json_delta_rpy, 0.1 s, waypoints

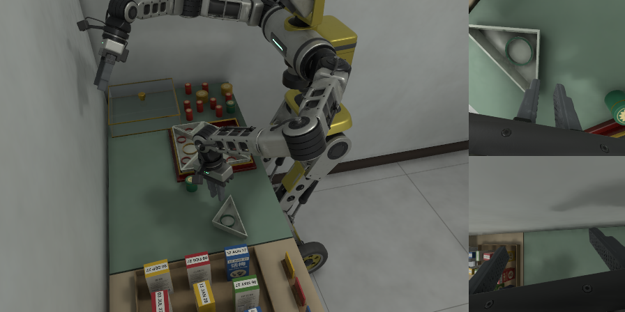R 659 31 1125, 50 40 -77, 9 -91 -41, 110. L 406 268 822, -7 11 -99, 55 -82 -13, 20. Base. Camera 618 1032 1720, -24 -69 -68, -94 33 0

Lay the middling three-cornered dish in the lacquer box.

{"right": {"position": {"x": 0.1, "y": 1.0, "z": 0.4}}, "left": {"position": {"x": 9.7, "y": 35.8, "z": -1.0}, "rotation": {"roll": -0.2, "pitch": 0.1, "yaw": 9.0}}, "base": {"forward": 0.4, "left": 0.0, "turn_left": 0.0}}
